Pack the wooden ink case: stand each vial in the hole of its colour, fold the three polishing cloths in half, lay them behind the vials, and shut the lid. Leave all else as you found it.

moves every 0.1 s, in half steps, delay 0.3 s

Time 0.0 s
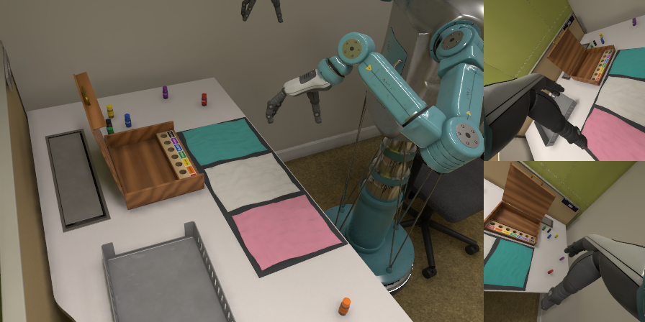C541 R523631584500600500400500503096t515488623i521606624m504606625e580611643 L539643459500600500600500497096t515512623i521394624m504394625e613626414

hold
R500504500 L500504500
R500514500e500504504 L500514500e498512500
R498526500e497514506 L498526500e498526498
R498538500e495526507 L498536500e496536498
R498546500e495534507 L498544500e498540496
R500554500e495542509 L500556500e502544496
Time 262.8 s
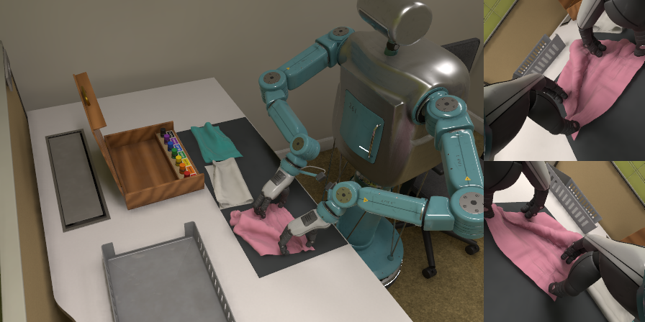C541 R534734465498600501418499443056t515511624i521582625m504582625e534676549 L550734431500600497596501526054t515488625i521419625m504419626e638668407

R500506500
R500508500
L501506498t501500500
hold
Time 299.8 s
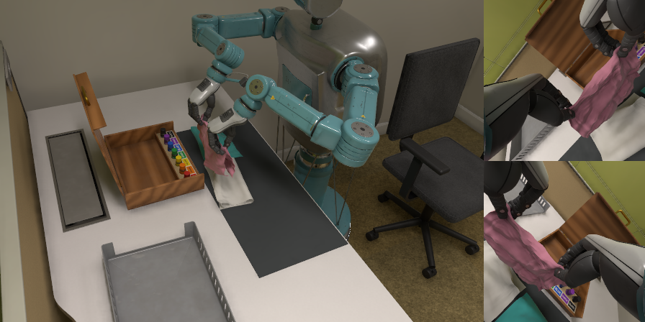C541 R477689516499600501417500444000t519538622i522552624m505545625e474650599 L493689481500600498596500529000t517465624i521451625m504455625e576652448

R500500500 L500500500
hold
hold
hold
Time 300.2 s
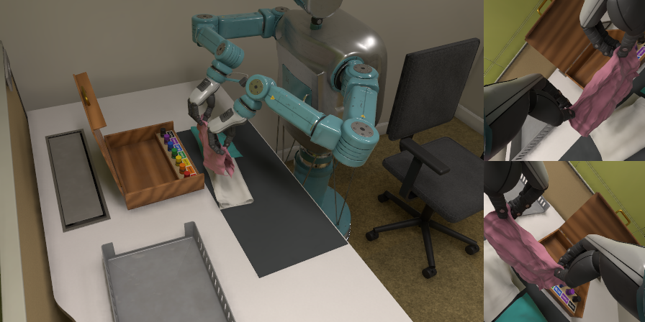C541 R477689516499600501417500444000t519538622i522552624m505545625e474650599 L493689482501600498596500529000t517465624i521451625m504455625e576652448

hold
hold
hold
hold
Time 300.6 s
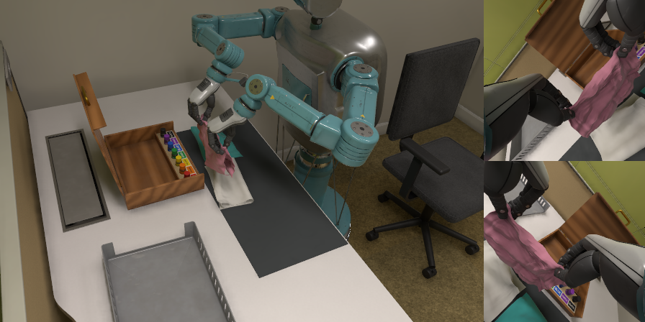C541 R477689516499600501417500444000t519538622i522552624m505545625e474650599 L493689482501600498596500529000t517465624i521451625m504455625e576652448

hold
hold
hold
hold
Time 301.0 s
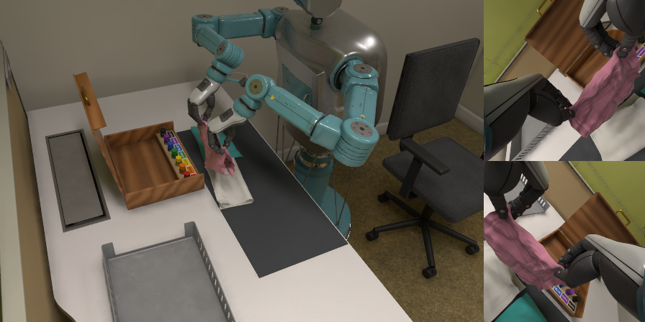C541 R477689516499600501417500444000t519538622i522552624m505545625e474650599 L493689482501600498596500529000t517465624i521451625m504455625e576652448

hold
R487500508 L487500507
R474498515 L474498515
R466498521 L467498519499500502500
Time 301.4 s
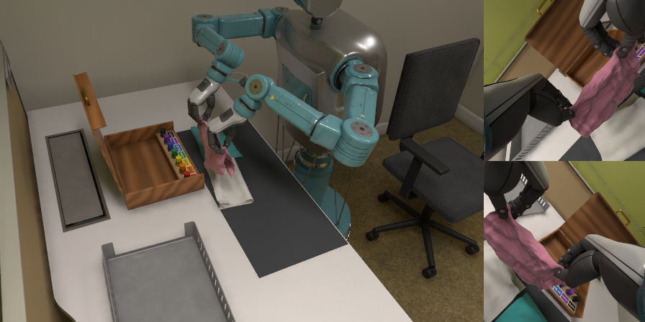C541 R477689516499600501417500444000t519538622i522552624m505545625e474650599 L493689482501600498596500529000t517465624i521451625m504455625e576652448

R466498521497500501500 L467498519
R467498519 L467498519
R464498520499500502500 L466498521499500502500
R464498520 L466498521
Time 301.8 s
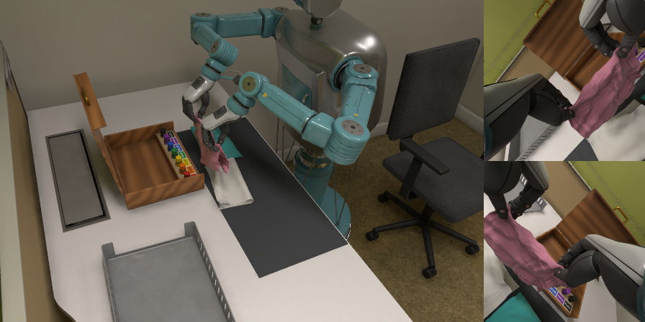C541 R472689519499600501417500444000t519538622i522552624m505545625e473650602 L488689485500600498596501529000t517465624i521451625m504455625e571653449

R466498521499500502500 L466498521
R464498520 L464498520499502502500
R464498520 L464498520
R464498520 L467498519501500503500
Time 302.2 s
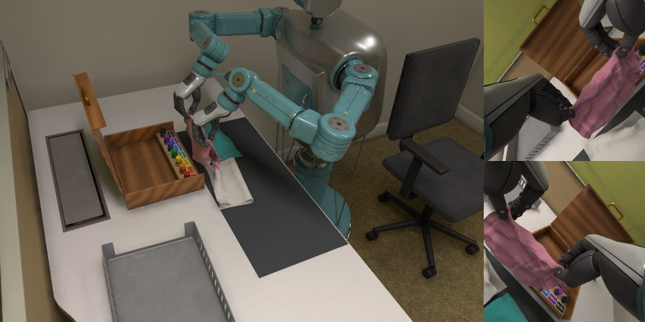C541 R463688524497600500417498444000t519538622i522552624m505545625e470650609 L480688490499600498596501529000t517465624i521451625m504455625e561653453

R465498518499500502500 L465498516
R464500516 L464498516499500504500
R462500513497500501500 L462498513e473492519
R462500509497500501500 L463500511
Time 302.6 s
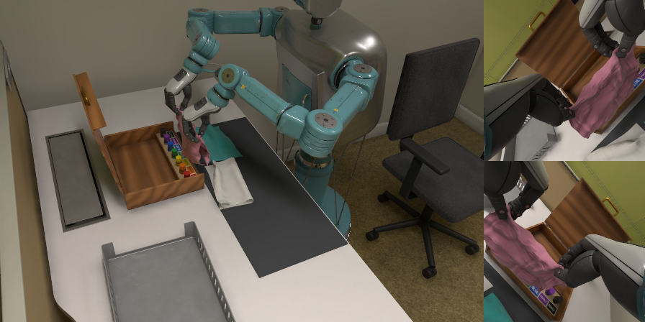C541 R457688527497600500418498444000t519538622i522552624m505545624e469650613 L473688493498600498596502528000t517465624i521451625m504455625e556653456

R460500506 L462500507499500502500
R461502503499500502500 L461502503
R462502501 L460502500499500502500
R460502500499500504500 L460502500499500504500
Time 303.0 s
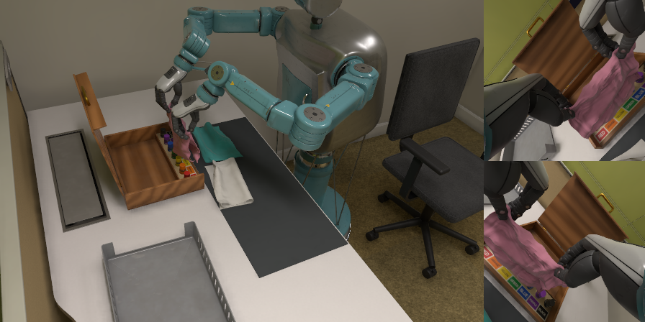C541 R449688530496600499418496444000t519538622i522552624m505545624e468650617 L465688496497600497596504528000t517465624i521451625m504455625e550652461

R460502500 L460502500
R461504498497500501500 L461506498
R464508495497500501500 L461508496499502504500
R464512495 L464512495
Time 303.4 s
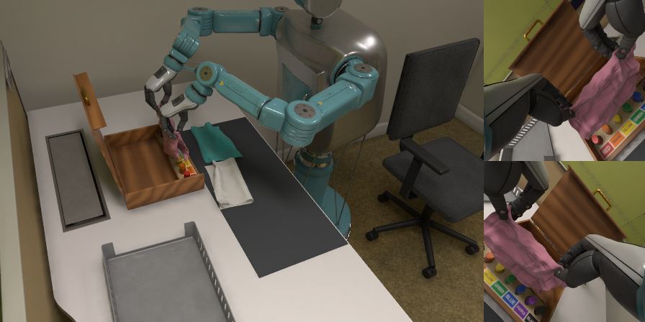C541 R440688530494600499418494444000t519538622i522552624m505545624e468651618 L456688496495600497596505528000t517465624i521451625m504455625e544652465

R464516493499500504500 L467514492499500504500
R468520490 L468520490
R472524489 L470524489
R472526489497500501500 L472526489499500504500
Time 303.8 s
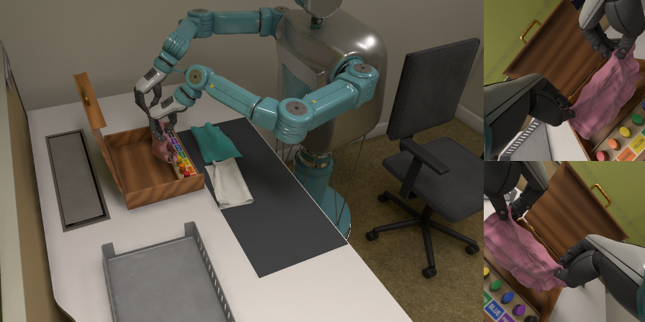C541 R432690529494600498418493444000t519538622i522552624m505545624e469652616 L448690495494600496596507527000t517465624i521451625m504455625e540653469

R472526489497500503500 L473524487
R473524487 L472524489
R471522487499500504500 L471524487499500504500
R469520486 L469522484
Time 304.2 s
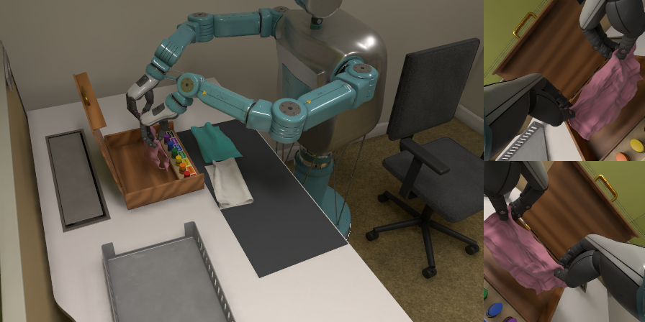C541 R426695527492600496418492444000t519538622i522552624m505545624e469654613 L442695493492600496596509528000t517465624i521451625m504455625e537656473

R469518484497500503500 L469518484499500504500e486502519
R469516484 L469516486
R467514485497500503500 L467514483499500504500
R467510485 L467512485
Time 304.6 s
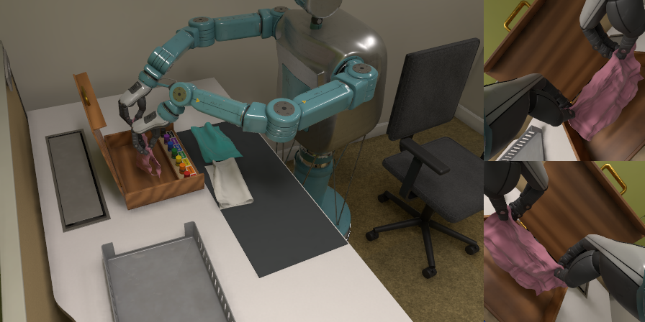C541 R418700523490599495418489444000t519538622i522552624m505545624e471657607 L435700490490599495596511527000t517465624i521451625m504455625e533658478

R469510486499500504500 L469510486499500504500
R474508488 L474508488
R482506490 L482506490
R491502495 L489502494499500502500
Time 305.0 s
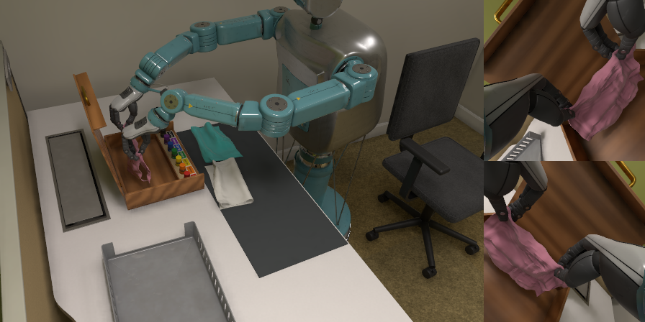C541 R412703520489599494418487444000t519538622i522552624m505545624e473658602 L429703487489599495595512527000t517465624i521451625m504455625e530659483

hold
hold
hold
hold
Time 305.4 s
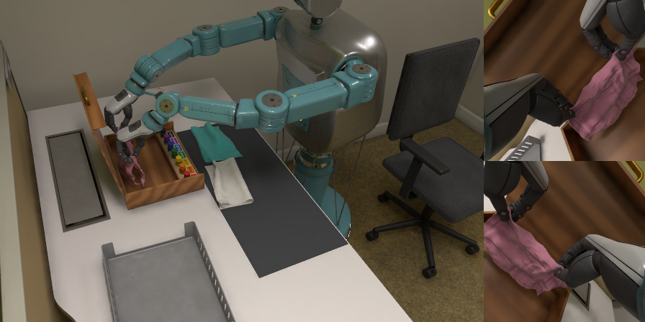C541 R409704519488599494418487444000t519538622i522552624m505545624e475658596 L425704485487599494595514527000t517465624i521451625m504455625e527659488

hold
hold
hold
hold
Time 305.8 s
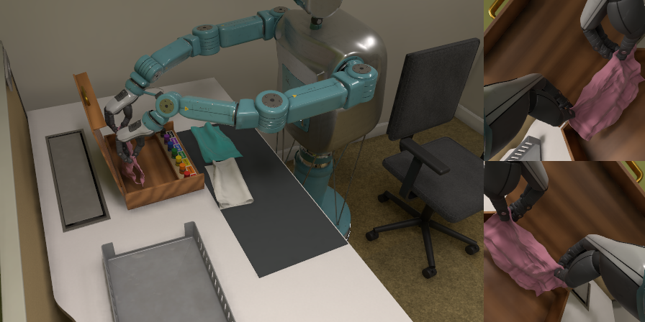C541 R409704519488599494418486444000t519538622i522552624m505545624e475658596 L425704485487599494595514527000t517465624i521451625m504455625e527659488

hold
hold
R496500499497500503500 L498500499499500504500
R494502498496500507500 L494502498498500506500
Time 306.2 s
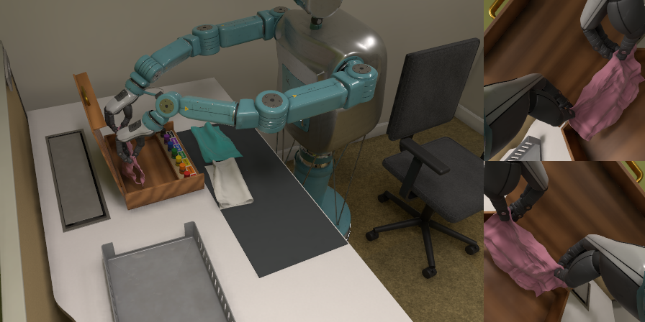C541 R409704519488599494418486444000t519538622i522552624m505545624e475658596 L425704485487599494595514527000t517465624i521451625m504455625e527659488

R492502498496500507500 L495502496498500508500
R492502498496500507500 L493502496500500508500
R493502496496500507500 L493502496498500508500
R494504498496500507500 L492502498498500508500
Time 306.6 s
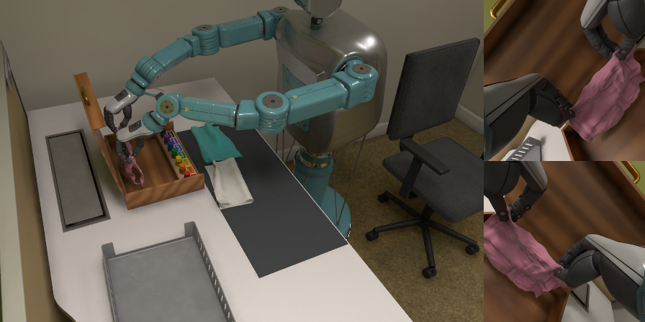C541 R408704518485598492419483444000t519538622i522552624m505545624e475659597 L424704485484599493595517527000t517465624i521451625m504455625e527660487

R492502498494500506500 L494502498498500508500
R492502498494500506500 L495502496498500508500
R492500498496500507500 L495502496498500508500
R494502498496500507500 L495502496498500508500
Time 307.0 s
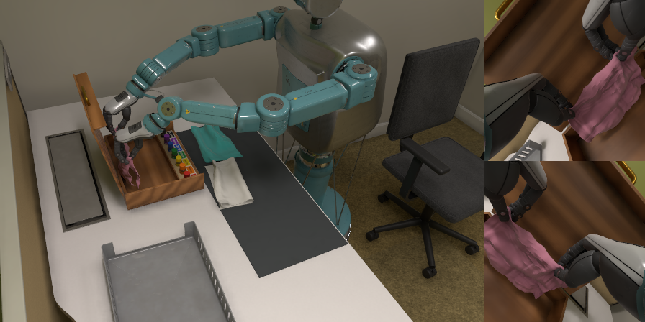C541 R407704518480597489420477445000t519538622i522552624m505545624e474660598 L423704484479597492594523527000t517465624i521451625m504455625e528661486

R494502498496500507500 L495502496498500508500
R494502498496498505500 L495502496500500506500
hold
L498500499499500502500
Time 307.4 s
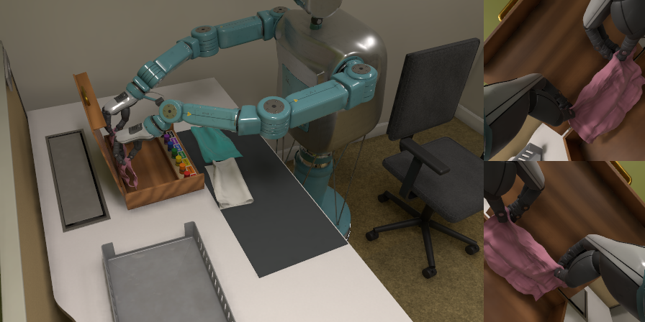C541 R405704517475596485421471446000t519538622i522552624m505545624e474661600 L421704483473596490592528526000t517465624i521451625m504455625e529662485

hold
L500500500
hold
hold
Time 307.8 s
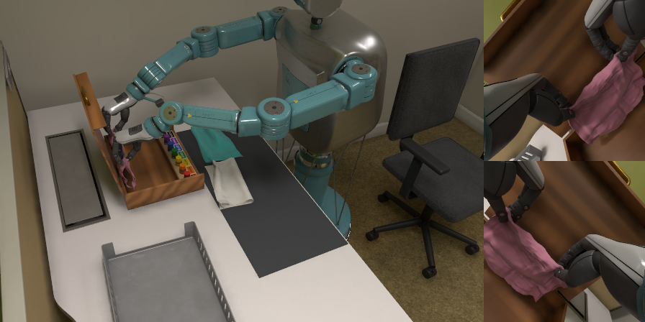C541 R404705517474595484422469446000t519538622i522552624m505545624e474662600 L421705483471595490591531526000t517465624i521451625m504455625e529663485

R504510501503502497500 L504510501501500496500
R508522502506502494500 L510522503502500492500
R513526504507502492500 L513528504504500489500
R515526507505500491500 L515526507502500488500
R516524509505500491500 L516522509501500490500
R518522510507500492500 L518522510503500490500
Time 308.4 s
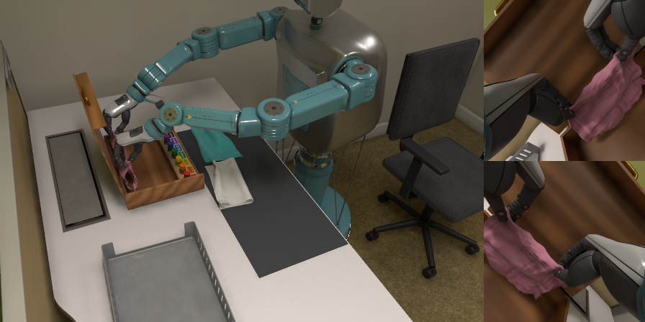C541 R406708517476596486420473446000t519538622i522552624m505545624e474662599 L422708483474596491592527527000t517465624i521451625m504455625e529664485

R518522508507500492500 L519522506503500490500
R518522508505500491500 L518522508503500490500
R518522510505500491500 L518522510504500489500
R518522510507500492500 L517522507504500489500
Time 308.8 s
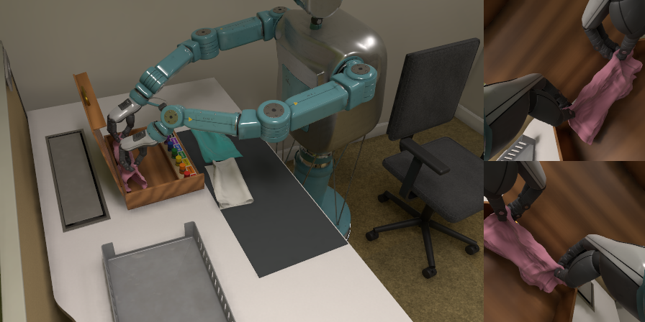C541 R409713519482598491419480445000t519538622i522552624m505545624e474664600 L426713485482598493594519527000t517465624i521451625m504455625e530665485

R517520507507500492500 L517518507503500490500e501496498
R517516507507500492500 L517516507503500490500e501496498
R517514507506500489500 L515514507504500489500e500498500
R515514507506500489500 L515516507504500489500e497502503
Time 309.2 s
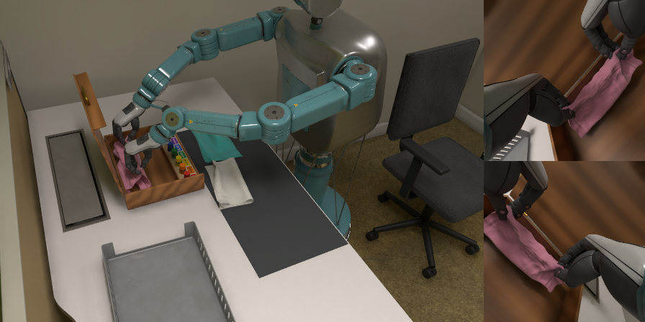C541 R414717521488599495418488444000t519538622i522552624m505545624e474665601 L430717487489599495595512527000t517465624i521451625m504455625e530667484

R513514506507502492500 L515514507503500490500
R515510507507500492500 L517512507503500490500
R517514507505500491500 L517514507504500489500
R515514507505500491500 L512514508504500489500
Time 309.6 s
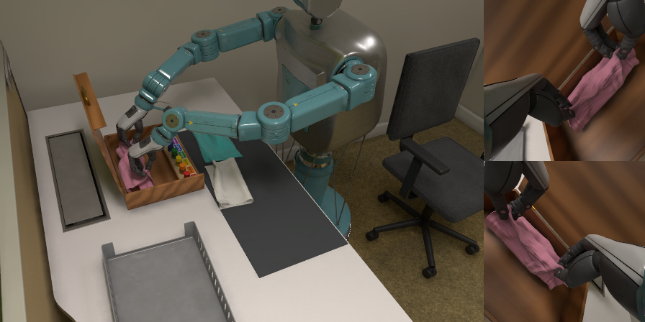C541 R417721523496600499417496444000t519538622i522552624m505545624e474666601 L433721489497600497596504528000t517465624i521451625m504455625e530666484

R515514507507500490500 L515514507502500488500
R517512507507500490500 L517512507501500490500
R517512507507500492500 L517512507503500490500
R516514509505500491500 L517512507504500489500
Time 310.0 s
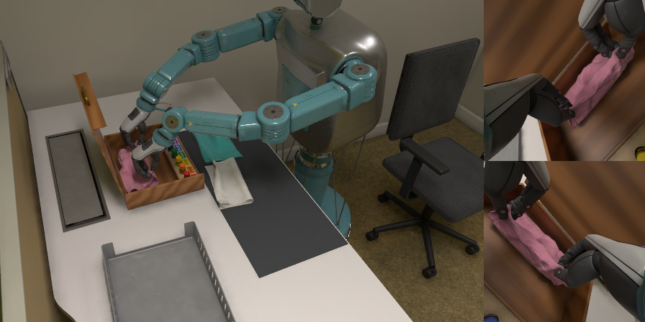C541 R421724524502600504417504444000t519538622i522552624m505545624e475666600 L437724490505600500596496528000t517465624i521451625m504455625e530667485

R518514508505500491500 L517514507504500489500
R518514510507500492500 L518514508503500490500
R518514508507500492500 L520514508503500490500
R518514508507500492500 L518512508504500489500
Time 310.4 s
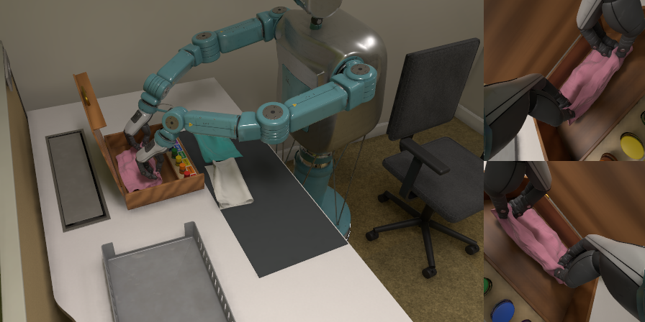C541 R424726526509599508418512445000t519538622i522552624m505545624e475667599 L441726492513599502595487528000t517465624i521451625m504455625e530667486

R517512507505500491500 L517512507503500490500
R513510506504500493500 L513510506502498492500
R507504504 L510506503
L504502501501500498500
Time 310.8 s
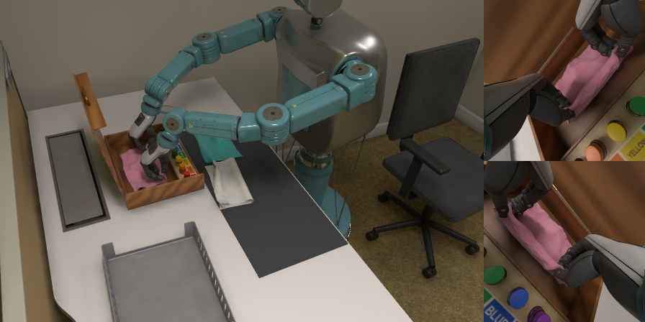C541 R429729528515598513419519445000t519538622i522552624m505545624e475668599 L445729494520598504594480527000t517465624i521451625m504455625e530668486

R499500502 L500500500
hold
hold
R500500500t500523490 Lt502468486
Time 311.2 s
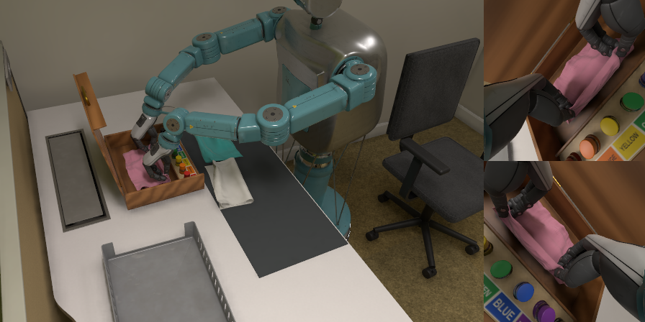C541 R430730529517598514419522446000t519538622i522552624m505545624e475668599 L446730495522597505593477528000t517465624i521451625m504455625e530669486

Rt499515494i498491495m500498497 L500500500499500502500t501477491i499513494m501501497
Rt498500500i499504500m499512501 Lt499495498i500496499m500488501
Rt497489502i499514501m499520501 Lt498508500i499484500m500484501
Rt497486502i500514501 Lt498511501i498482500m500481501
Rt498488502i500511501m500512500 Lt499512501i499485500m500486500
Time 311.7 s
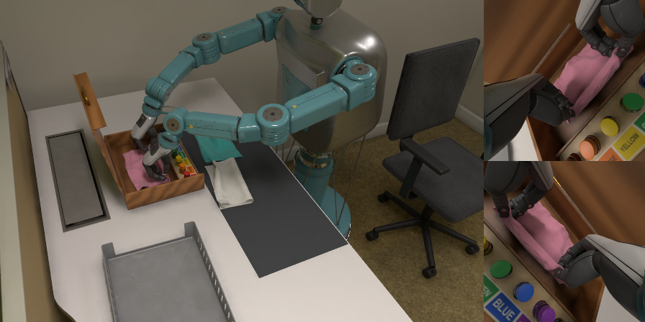C541 R430730529517598514419522446000t518539622i521554624m505549624e475668599 L446730495522598505594478528000t517464624i523449626m504451625e530669486

R500500500497500501500t499495501i500504500m500505500 L500500500499500502500t500505500i500494500m500493500
Lt500501500i500499500m500499500
hold
Li500501500
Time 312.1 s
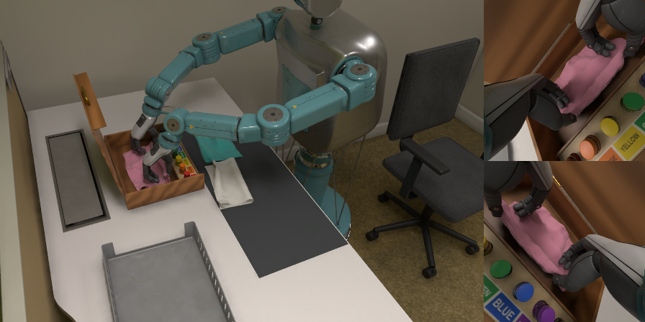C541 R430730529517598514419522446026t515526624i521567625m504566625e475668599 L446730495522598505594478528027t515474624i521432625m504432625e530669486

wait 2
L500502500499500502500
R501502498499500502500
L500500500
hold
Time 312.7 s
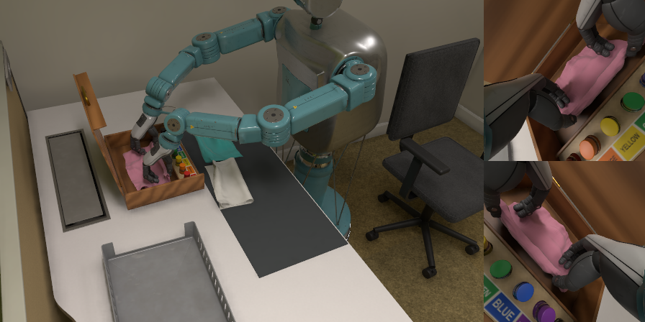C541 R430730529516598513419521445027t515526625i521568625m504567625e475668600 L446730495521598504594479528026t515474624i521433625m504433625e530669485

hold
L500500500499500502500
hold
R500500500499500502500 L500502500
